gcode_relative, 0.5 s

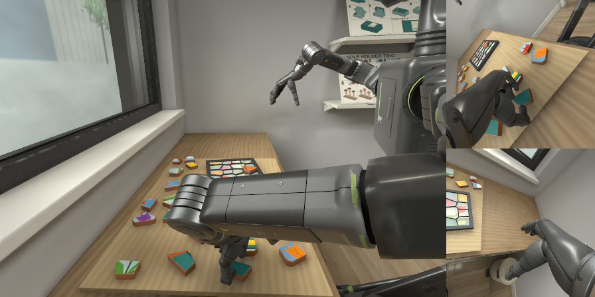R 392 -335 256, 0 0 -100, 97 -26 0, 96, tips 15 -12 123, 21 106 124, 4 106 125, -13 107 122, -28 104 102. L 375 393 25, 0 0 -100, 4 100 0, 22, tips 16 -21 106, 17 -72 107, 7 -43 73, -10 -40 66, -22 -39 59. Base. Camera 254 754 395, 35 -88 -31, -93 -36 -3

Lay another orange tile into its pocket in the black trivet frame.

T2 G91 G1 X0.2 Y0.5 Z-3.7 A0.0 B0.0 C0.0 S18.0
T2 M100 (thumb) -0.3 -3.6 0.0
T2 M100 (index) 0.0 4.0 0.3
T2 M100 (middle) 0.0 0.6 0.0
T2 M100 (ring) 0.1 0.1 0.5
